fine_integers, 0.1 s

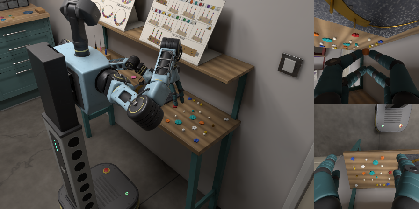R 251 -351 1071, 0 1 -100, 0 100 1, 112, tips 19 -66 131, 19 66 131, -19 66 131, -19 -66 131. L 470 -83 898, 43 -72 -54, 86 52 -1, 9, tips 18 11 131, 19 -14 131, -19 -7 129, -19 6 129. Base. Camera -415 -1040 1706, 53 61 -58, 76 -65 1
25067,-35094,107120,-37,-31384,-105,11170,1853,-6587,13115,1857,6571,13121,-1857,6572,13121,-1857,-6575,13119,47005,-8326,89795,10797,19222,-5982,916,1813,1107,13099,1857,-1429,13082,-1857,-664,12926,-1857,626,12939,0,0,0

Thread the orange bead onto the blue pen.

25058,-35116,107114,-39,-31385,-59,11170,1852,-6583,13117,1857,6567,13123,-1857,6567,13123,-1857,-6567,13123,47329,-1506,91338,9637,19700,-5346,0,1814,553,12907,1857,-563,12791,-1857,-252,12766,-1857,214,12779,3,-7,0
